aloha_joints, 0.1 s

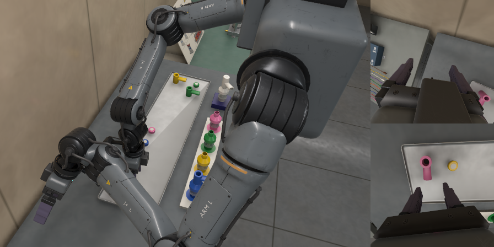R joints 71 -3 -120 77 -58 -12 -15, 366 41 88, -1 0 -100, 11 -99 0, 53. L joints 12 29 -34 106 32 -95 8, 502 298 221, 33 35 -88, 16 -94 -31, 94. Torso joints 651. Base. Camera 100 701 1010, 12 -72 -68, -96 -25 9
[0.207, 0.514, -0.599, 1.849, 0.563, -1.657, 0.148, 1.00, 1.231, -0.060, -2.096, 1.338, -1.009, -0.215, -0.257, 0.56, 0.651, 0.000, 0.000, 0.000]

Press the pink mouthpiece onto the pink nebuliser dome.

[0.206, 0.513, -0.598, 1.849, 0.563, -1.657, 0.147, 1.00, 1.214, -0.118, -2.106, 1.148, -0.989, -0.139, -0.354, 0.56, 0.651, 0.000, 0.000, 0.000]
